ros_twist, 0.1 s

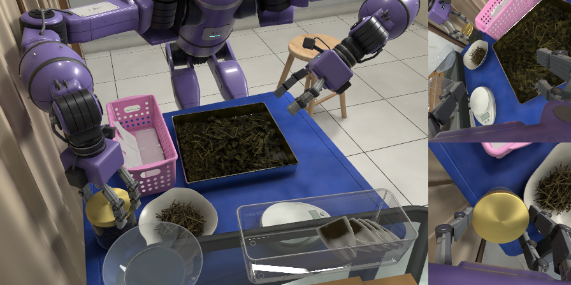R 698 -418 103, 0 0 -100, 64 77 0, 94. L 601 35 195, 4 -79 -61, -86 29 -42, 128. Camera 1301 -328 732, -75 19 -64, 28 96 -4

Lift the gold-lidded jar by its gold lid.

right_twist: {linear: {x: 0.000, y: -0.001, z: 0.070}, angular: {x: 0.00, y: 0.00, z: 0.00}}
right_gripper: {position: 0.084}
left_twist: {linear: {x: 0.020, y: -0.031, z: -0.030}, angular: {x: -0.16, y: 0.07, z: 0.17}}
left_gripper: {position: 0.128}
